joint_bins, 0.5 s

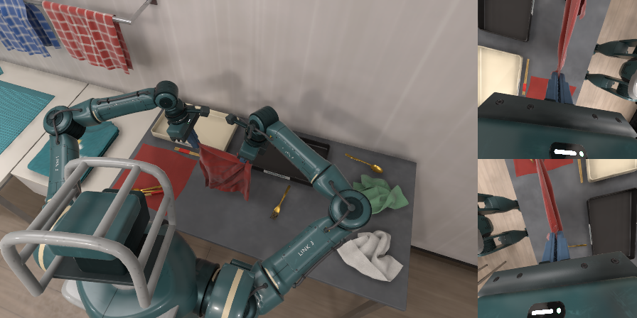R joints 112 37 -96 97 -64 81 -30, 456 -96 301, 0 27 -96, 100 0 0, 3. L joints 107 33 -88 96 112 -85 -25, 455 69 307, 0 -27 -96, -100 0 0, 2. Torso joints 447. Base. Camera -62 -287 1122, 52 21 -83, 34 -94 -3

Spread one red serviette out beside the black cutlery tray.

118 88 129 58 127 137 100 0 126 112 123 69 128 118 85 0 127 128 128 128
